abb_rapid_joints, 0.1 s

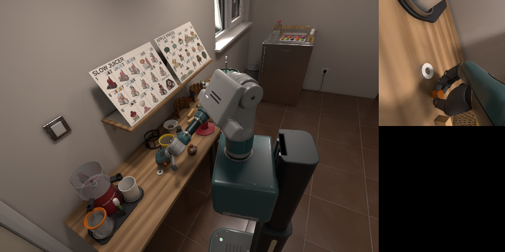R joints 62 69 -96 122 18 -61 57, 467 -260 789, 8 -34 -94, 97 25 -1, 13, tips 15 32 125, 24 59 125, 7 61 126, -10 40 62, -21 39 55. Torso joints 670. Base. Camera 47 386 1661, 26 -73 -63, -96 -25 -12
MoveAbsJ [61.9,68.6,-96.0,122.0,18.2,-61.4,57.2], vmax, fine, tool0;
g_MoveTo 13.2;
Set_thumb [15.3,31.6,124.7];
Set_index [24.2,58.9,125.3];
Set_middle [6.8,60.6,125.9];
Set_ring [-9.6,40.3,61.8];
Set_little [-20.7,39.3,55.4];
Set_torso [670.3];
Set_base [0.0,0.0,0.0];

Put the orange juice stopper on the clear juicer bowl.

g_MoveTo 0.6;
Set_thumb [16.3,45.6,120.7];
Set_index [23.1,53.1,123.5];
Set_middle [6.3,52.9,123.0];
Set_ring [-9.6,40.3,58.8];
Set_little [-20.7,39.3,53.4];
Set_base [0.0,-0.1,0.0];
